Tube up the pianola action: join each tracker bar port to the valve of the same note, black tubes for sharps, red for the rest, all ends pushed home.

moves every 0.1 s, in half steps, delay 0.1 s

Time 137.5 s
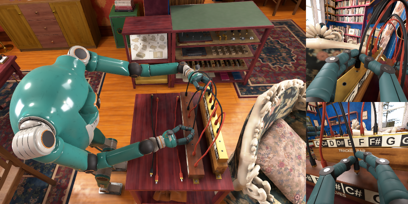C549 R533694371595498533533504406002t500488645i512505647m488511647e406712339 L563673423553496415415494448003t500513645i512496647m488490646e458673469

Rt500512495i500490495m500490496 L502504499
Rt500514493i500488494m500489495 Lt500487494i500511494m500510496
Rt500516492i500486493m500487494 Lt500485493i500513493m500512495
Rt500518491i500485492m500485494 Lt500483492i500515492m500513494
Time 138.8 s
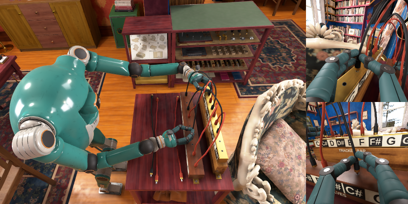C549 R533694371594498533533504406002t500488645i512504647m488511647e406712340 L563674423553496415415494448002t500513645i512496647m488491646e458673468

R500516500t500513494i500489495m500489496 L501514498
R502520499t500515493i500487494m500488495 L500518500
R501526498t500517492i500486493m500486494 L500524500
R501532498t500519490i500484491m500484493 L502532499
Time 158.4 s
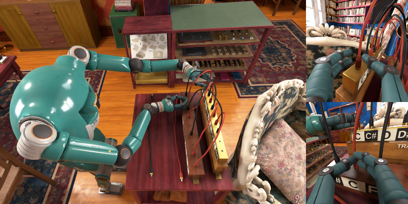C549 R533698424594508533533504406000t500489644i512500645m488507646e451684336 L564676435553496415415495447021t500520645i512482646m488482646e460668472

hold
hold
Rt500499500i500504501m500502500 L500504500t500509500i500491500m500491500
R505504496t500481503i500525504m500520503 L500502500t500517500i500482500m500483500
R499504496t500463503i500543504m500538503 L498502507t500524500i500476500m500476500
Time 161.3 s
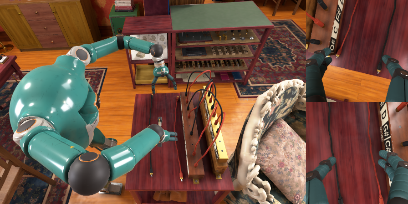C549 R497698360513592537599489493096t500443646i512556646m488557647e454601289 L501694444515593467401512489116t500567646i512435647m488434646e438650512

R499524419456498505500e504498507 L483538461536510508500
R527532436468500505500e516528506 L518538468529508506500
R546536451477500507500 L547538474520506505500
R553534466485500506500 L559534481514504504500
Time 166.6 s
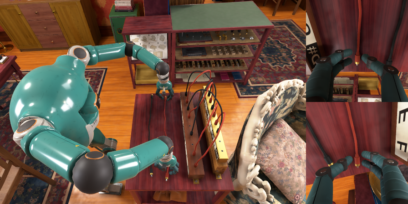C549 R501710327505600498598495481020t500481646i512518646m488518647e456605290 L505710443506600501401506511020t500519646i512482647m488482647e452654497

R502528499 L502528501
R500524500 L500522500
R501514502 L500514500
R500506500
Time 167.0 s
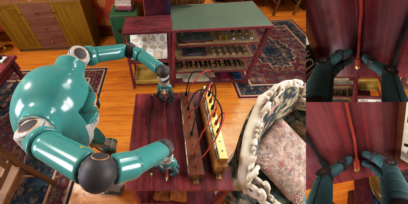C549 R502715327505600498598495482020t500481645i512518646m488518647e457609291 L505715443506600501401505511020t500519646i512482647m488482647e451657497

hold
hold
R502502499500484500500t500503500i500496500m500496500 L502502499500514500500t500496500i500504500m500504500e502492501
R502500501499472498500t500504500m500495500 L501500498500528500500i500505500m500505500
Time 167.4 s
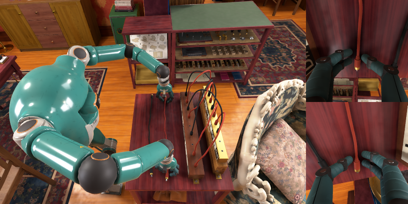C549 R501716327505600498598495482019t500482645i512518646m488518647e457609291 L505715443506600501401505511019t500519645i512482647m488482647e451657497

R502502499499480498500i500495500m500495500 L502502499500522500500t500496500i500505500m500505500
R500504500t500504500i500495500m500495500 L500504500t500496500i500505500m500505500
Rt500504500i500495500m500495500 Lt500496500i500505500m500505500
Ri500495500m500495500 Lt500496500i500505500m500505500
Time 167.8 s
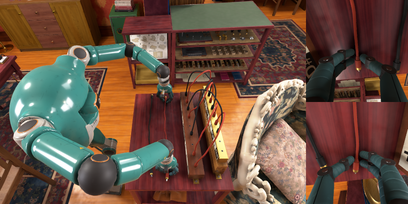C549 R502716327505600498600494495010t500486645i512513646m488513647e457609290 L505715443505600500403505525010t500515645i512487647m488487647e451656497

Ri500495500m500499500 Lt500501500i500505500m500501500
Rt500499500i500495500 Lt500501500i500506499
Ri500494500m500500499 Li500506499m500500499
Ri500494499 Li500506499
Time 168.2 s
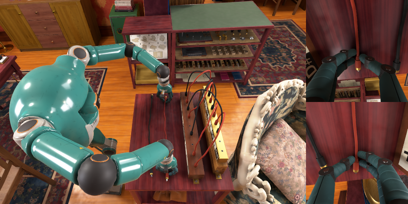C549 R502716327506600498600494495006t500487645i512509647m488512647e457609290 L505715443505600500403505525007t500514645i512492647m488489647e451656497

Ri500493499 Li500506499
Rt500503499i500496498m500497499 Li500506499
Rt500511495i500490495m500490496 Lt500495499i500505498m500504499
Rt500519491i500485492m500484493 Lt500487494i500511494m500510496
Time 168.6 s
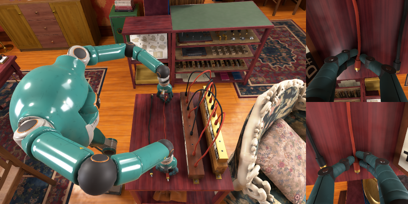C549 R502716327506600498600494495005t500486645i512505647m488512647e457609290 L505715443505600500403505525006t500515645i512494647m488488647e451656497

Rt500521489i500483491m500483492 Lt500479490i500517491m500516493
Lt500478489i500518491m500517493
R499504498t500520490 Li500518491m500516493
hold
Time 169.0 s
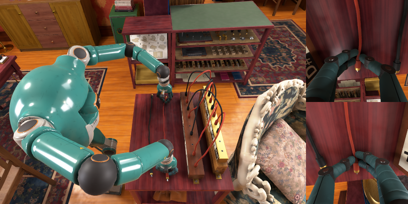C549 R502716328506600498600494495002t500488644i512504647m488510646e457609290 L505715442505600500403505525003t500513645i512495647m488491646e451656497

hold
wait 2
Le502492501
Le506472505
Le510456505
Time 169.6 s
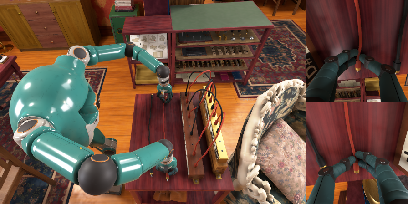C549 R502716328506600498600494495002t500488644i512504646m488510646e457609290 L505715442505600500403505525003t500513645i512495647m488491646e452655497

Le512452505
Le511452503
Le510452499
L501502504e510452497
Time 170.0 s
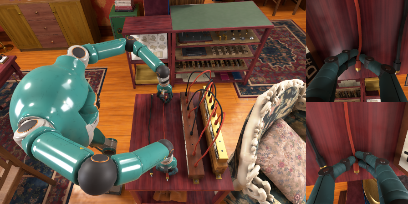C549 R502716328506600498600494495002t500488644i512504646m488510646e457609290 L505715442505600500403505525002t500513645i512495647m488491646e454645498

L501502504502500499500e510452493
Le512454490
Le510454491
R499498498502500501500 L501498502496498501500e503466497
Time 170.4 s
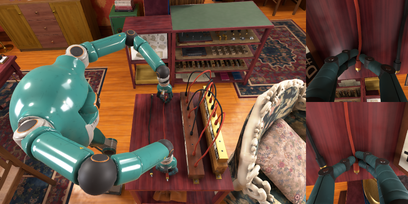C549 R502716328506600498600494495002t500488644i512504646m488510646e457609290 L505716442506600500403505525002t500513645i512495647m488491646e456635496

R500492500508500500500 L502492501490498501500e494482508
R502478501520500498500 L501478498479500500500
R502466501532500497500t500517492i500486493m500486494 L499468490467498501500
R506458498542502494500t500511496i500491496m500491497 L499462484456496500500
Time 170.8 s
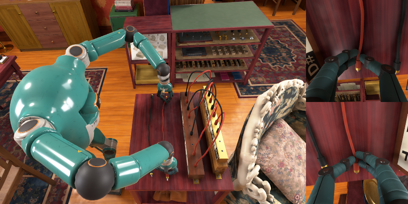C549 R502714328506600506600495495002t500488644i512504646m488510646e455610286 L505713442505600492403507524002t500513645i512495647m488491646e455630498

R511458495550504494500t500508497i500493497m500493498 L505458480450496500500
R516458491552504493500t500510496i500492496m500492497 L505458476445494497500
R519460486552504493500 L506462471443492496500
R522462483552504491500t500511495i500491495m500490496 L506468463444488495500
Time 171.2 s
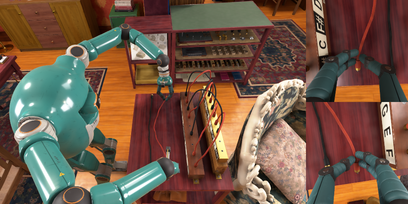C549 R504705328511591540599492490003t500487645i512504647m488510647e443615271 L506704437507590458402515516002t500513645i512496647m488491646e447631507

R529462479552506491500t500513494i500489494m500489495 L507472454446484493500
R538460474550508492500t500514493i500488494m500488494 L510476441450480492500e479534514
R546458472547510490500t500515493m500487494e480560483 L513480430452474491500
R551458468545510491500t500516492i500487493m500487494e489570491 L511484418454470491500
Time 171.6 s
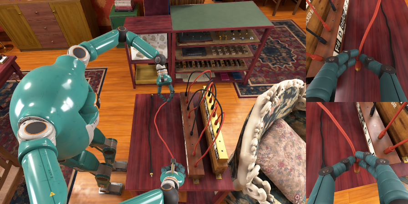C549 R509696325518572567598491483002t500488645i512504646m488510646e435625263 L507698428516570430403522501002t500513645i512496647m488491646e441638512

R553458468543512492500t500517492i500486493m500486494e498572501 L512486413454468491500
R557458467541512490500t500519491i500484492m500484493e505568509 L515490408455468490500
R559454466539514491500t500517492i500486493m500486494e511566518 L516486406457464489500
R559458466538514493500t500515493i500488494m500488495e517566524 L513488400462460492500e548530449
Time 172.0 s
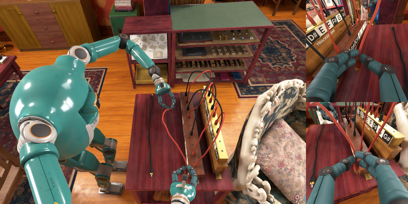C549 R523684318529542586595491471002t500488645i512504646m488510646e434640263 L511693407540537416409524467002t500513645i512496647m488491646e441650510

R559452466533516492500t500517492i500486493m500486494e521556529 L514480398467456493500
R559456466528518496500t500511495i500491495m500491496e527548534 L516486397471452494500
R563452467526518497500t500509496i500493496m500493497e531534543 L516482397476450495500
R559460481522518498500e536528544 L516488406479454498500
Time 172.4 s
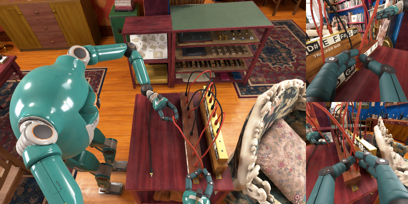C549 R536674310541518589591495459002t500488645i512504646m488510646e439652269 L515689385567512427426515435002t500513645i512496647m488491646e453658495

R554466501520516496500t500511496i500491496m500491497e533522541 L520488417480458497500e520574382
R548478528516512497500t500510496e525524536 L521492438485466498500t500482491i500515492m500513494e508564398
R540492557510510499500e518534532 L521502456490474501500t500480490i500516491m500514493
R534496582506506498500e511538536 L526502474492482500500t500481491i500515492m500513494
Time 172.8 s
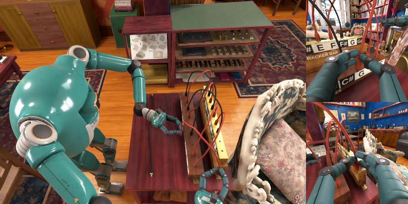C549 R548666310551504586586501449002t500488645i512504646m488510647e446658278 L519687368586503449449505414002t500513645i512496647m488491646e458672470

R530506597506506498500e512542542 L528506483496488499500t500488495i500510496m500508497
R530516602e513538544 L530512487496490501500t500490496i500508496m500506497
R529512600504504499500e517524545 L530508487496492501500
R526510588 L528510488498492501500i500508496
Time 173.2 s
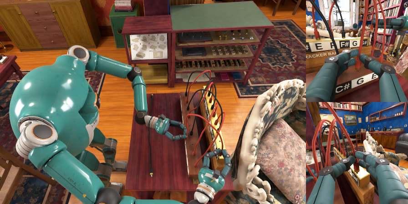C549 R555667330554501584584502446002t500488645i512504646m488510647e449666287 L525688364591501459459501409003t500514645i512496647m488491646e459676460

R521512571502502499500 L526512490498494501500
R516514547 L521514492500496500500m500507498
R512510526500502500500 L515510494500496500500
R505506511 L509504495
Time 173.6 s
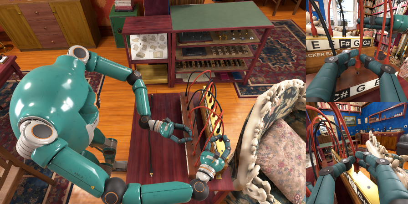C549 R560670346555499583583503445002t500488645i512504646m488510647e453668296 L531690361593501463463500407003t500514645i512496646m488491646e459677454

Rt500509497i500492497m500492497
hold
R500500500t500509496
Rt500510496
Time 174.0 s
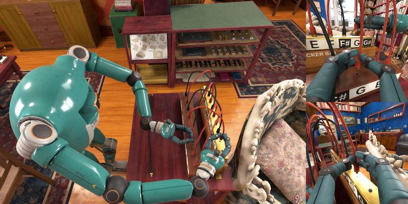C549 R561670347556499583583503444003t500487645i512504647m488510647e453668297 L532691361593500464464499407003t500514645i512496646m488491646e459677452

Rm500491497
R500504500499500502500 L499504502499500504500
R501508498499500504500 L499508502498500507500
R501510498499500504500i500491496 L501510502496500507500
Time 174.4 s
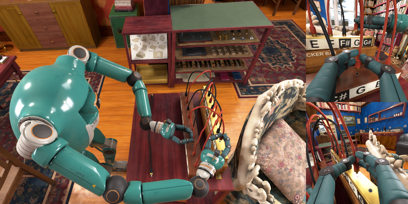C549 R561671347556499583583503444002t500487645i512504647m488510647e454668297 L532691361593501464464499407003t500514645i512496646m488491646e459677452

R502512501499500502500 L502512501498500507500
R503512503499500502500 L504510499499500504500
R504510505m500491496 L506508498
L504506499
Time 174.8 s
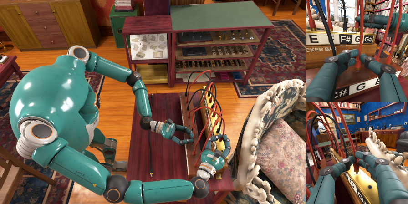C549 R561673347556502583583505444002t500487645i512504647m488510647e454668298 L533694361593505464464496407003t500514645i512496646m488491646e458678452

R501508502t500513494i500490495m500490495 L502506499
Rt500515493i500488494m500488495
Rt500517492i500486493m500486494
Rt500519491i500485492m500485493 Lt500487495i500510496m500509497
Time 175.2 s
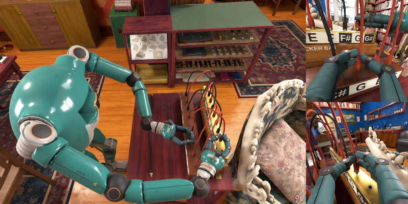C549 R562674347556502583583505444002t500488645i512504647m488510647e454668299 L533694361593505464464495407003t500514645i512496646m488491646e458678452

Rt500521489i500483491m500483492 L500502500501500502500t500485494i500511495m500510496
Rt500521489m500482492 Lt500483492i500513494m500512495
Lt500480490i500515492m500514493
L502502499t500478489i500517492m500516493
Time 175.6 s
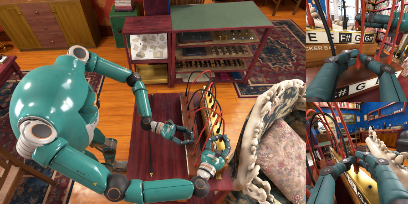C549 R562674347556502583583505444001t500488645i512504647m488510647e454668299 L533694361593506464464495407003t500514646i512496646m488491646e458678452

Lt500478488i500517491m500516492
hold
hold
R501506502 L500504500
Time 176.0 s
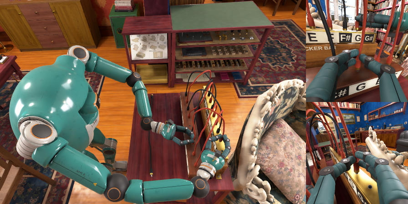C549 R562674347556502583583505444001t500488645i512504647m488510647e454668299 L533694361593506464464495407002t500513645i512496646m488491646e458678452

R501510502 L500508500
R501514502 L502512499
R500518500 L502516499t500480490i500515492m500514493
R500524500 L500522500t500484493i500512495m500510496
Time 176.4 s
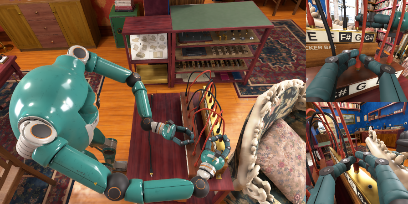C549 R562674347556501583583505444001t500488645i512504647m488510647e455668299 L533695361593505464464495407002t500513645i512496646m488492646e458678452

R500532500 L498528501t500488495i500509496m500507497
R502536499 L501532502t500492497i500506498m500504499e498506499
R504540501 L505530503t500494498i500505498m500503499
R504538501 L506530505
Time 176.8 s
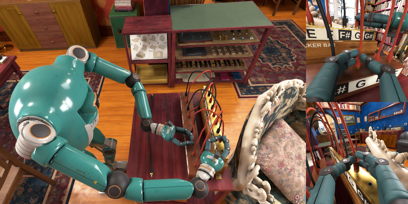C549 R562675347556500583583504444001t500488645i512504647m488510647e455668301 L533697361593504464464495407004t500514646i512496647m488491646e457679451

R503536497 L504528505
Lt500491496i500506497m500505498
R506536498 L506524505t500490496
R506528500 L506518505t500493497i500504498m500503499
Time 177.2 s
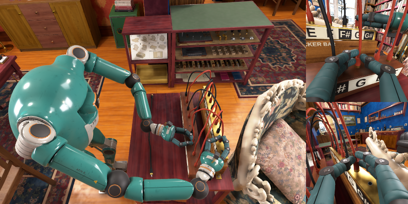C549 R561676347556499583583504444001t500488645i512504647m488510647e456668302 L532698361593503464464495407004t500515646i512496646m488491646e457679451

R504516501 L505506503
R504508501 L505498503
R504500501 L505490503
R502502501
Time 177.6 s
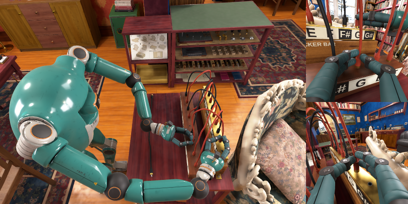C549 R562675347556501583583505444001t500488645i512503647m488510647e455669300 L533697361593506464464495407004t500515646i512496646m488491646e457679451

R502508501 L504498501
R502510501 L504502501
Lm500503499
hold
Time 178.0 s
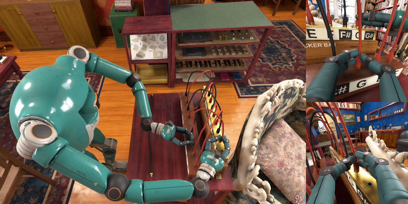C549 R562675347556501583583505444001t500488645i512503647m488510647e455669299 L533697361593506464464495407004t500515646i512496646m488491646e458679452

hold
R501512504
R502514506 L502500499t500496498i500499499m500500499
R502520506 Lt500501499i500491500m500494500
R501526504 Lt500504499i500487500m500491500
R502532506 Lt500505501i500487501m500492501
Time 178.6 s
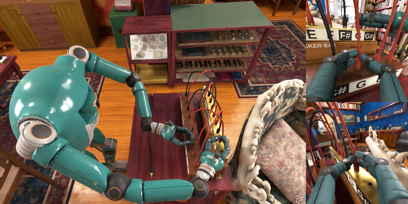C549 R561675347556501583583504444001t500488645i512503647m488510647e455669300 L533696361593506464464495407007t500515645i512492646m488489646e458679452

R504538505 Lt500504501i500492501m500494501
R503538503 L502506501i500497500m500495501
R500538500 Lm500495501
R501536502 Lm500495501
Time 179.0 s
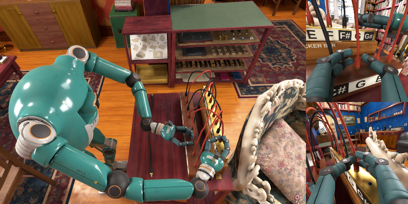C549 R562676347556499583583504444001t500488645i512503647m488510647e455668301 L533696361593506464464495407019t500519646i512482647m488484646e457679451

R501536504
R503536503 Lm500495501
R505536503 Lm500495501
Lm500495501
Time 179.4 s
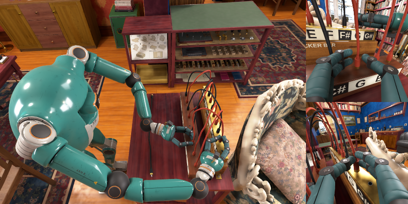C549 R561676347556499583583504444001t500488645i512503647m488510647e455669301 L532696361593506464464495407019t500519646i512482646m488483646e457679451

R503536503 Lm500494501
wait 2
R503532503
R504528505
R504534507
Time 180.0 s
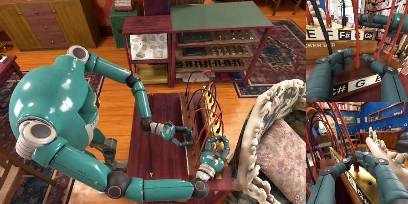C549 R561676347556499583583504444001t500488645i512503647m488510647e455669301 L532696361593506464464495407020t500519646i512482646m488482646e457679451

R504542507
R502542506
R501542502
R499542504
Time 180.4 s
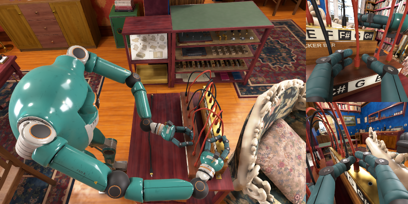C549 R561676347556499583583504444001t500488645i512503647m488510647e455669301 L532696361593506464464495407020t500519646i512482646m488482647e457679451

R500542506 L507502504500500500500
R504542505
R507542502
R505542503
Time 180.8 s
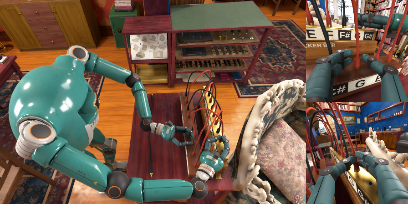C549 R561676347556499583583504444001t500488645i512503647m488510647e455669301 L532696361593506464464495407020t500519646i512482646m488482647e457679451

R504542505
hold
hold
R501534504
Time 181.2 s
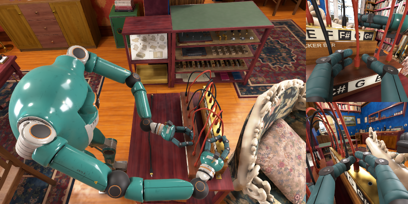C549 R561676347556499583583504444001t500488645i512503647m488510647e455669302 L532696361593506464464495407020t500519646i512482646m488482647e457679451

R501528504
R502534506
R502540508
R501542504
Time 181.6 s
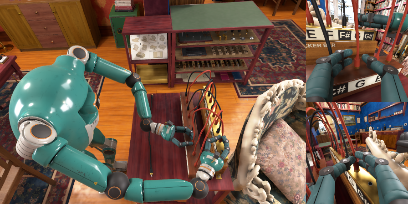C549 R561676347556499583583504444001t500488645i512503647m488510647e455669301 L532696361593506464464495407020t500519646i512482646m488482646e457679451

R498540501
R497540503
R498540507
R503540503
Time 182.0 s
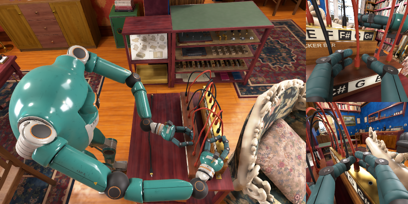C549 R561676347556499583583504444001t500488645i512503647m488510647e454670301 L532696361593506464464495407020t500519646i512482646m488482646e457679451

R507540502 Lm500494502
R505540503
R501540504
Lm500495501
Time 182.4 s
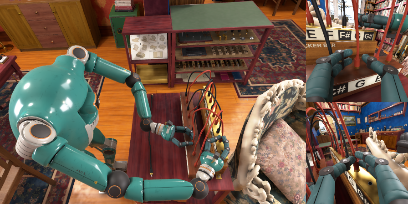C549 R561676347556499583583504444001t500488645i512503647m488510647e455669302 L532696361593506464464495407020t500519646i512482646m488482647e457679451

hold
hold
R501520504
R501504504e495496483
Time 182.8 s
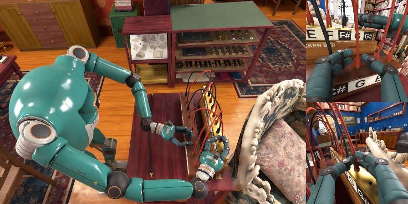C549 R561676347556499583583504444001t500488645i512503647m488510647e455669301 L532696361593506464464495407020t500519646i512482646m488482647e457679451

R501500504 Lm500496500
hold
hold
hold
R501502504t500519490i500486492m500484492
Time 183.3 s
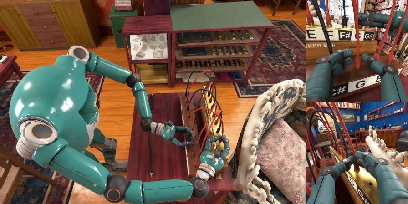C549 R561675347556502583583505444001t500488645i512503647m488510647e454669298 L533696361593506464464495407019t500519646i512482646m488483646e458679451

Rt500509495i500497496m500494496 L503500503m500494501
R498502499t500497500i500510500m500504499 L498500507
R493502490t500493501i500514501m500508500 L490502509500502500500
R484500473496500501500t500492501i500514500m500507500 L483502513502508499500
R474502460492498502500i500508500 L475500516504518499500e506486548
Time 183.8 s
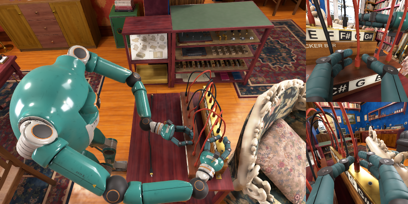C549 R560675346556502583583505444013t500484645i512513647m488515646e453669297 L531696361593506463463495407020t500519646i512482646m488481646e457679453

R466498447488498503500t500498500i500503500m500502500 L473496516504530501500m500496501
R462498440483496507500 L473494514506540500500m500501500
R458496435481494508500 L477490513506548500500m500504499
R456496434479494508500 L479490514506552500500
